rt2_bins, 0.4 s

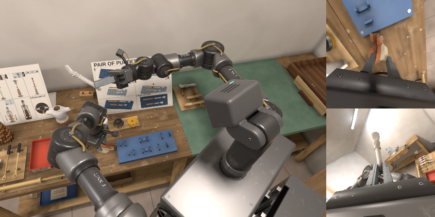R 574 32 456, 15 98 16, 82 -3 -58, 14. L 591 82 38, 0 0 -100, -38 92 0, 33. Base. Camera 49 292 1047, 38 -47 -80, -73 -68 5

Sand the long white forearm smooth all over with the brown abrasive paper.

0 128 128 128 128 128 128 255 128 129 112 128 128 128 178 128 128 128
